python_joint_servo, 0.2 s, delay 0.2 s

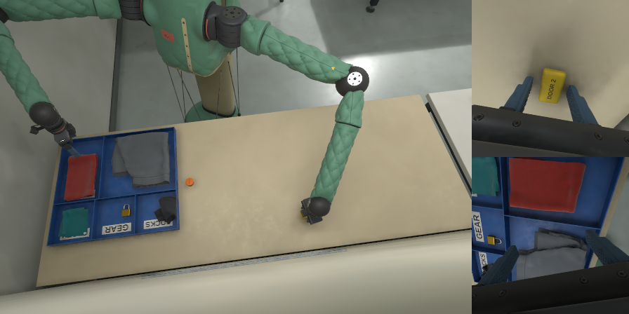R joints 110 53 -117 114 -90 70 -79, 742 -264 247, 15 2 -99, -67 -73 -11, 110. L joints 96 82 -124 83 -85 62 -52, 626 822 15, 0 0 -100, 78 62 0, 56. Torso joints 718. Base. Camera 917 597 1237, -34 -15 -93, -35 94 -2
right.servo_j([1.927, 0.930, -2.038, 1.982, -1.569, 1.227, -1.373])
right.gripper.move(0.110)
left.servo_j([1.671, 1.435, -2.157, 1.440, -1.488, 1.085, -0.915])
left.gripper.move(0.056)
torso.move(0.718)
base.move(0.000, 0.000, 0.000)

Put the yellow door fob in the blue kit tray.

left.servo_j([1.671, 1.435, -2.155, 1.444, -1.489, 1.087, -0.912])
left.gripper.move(0.051)
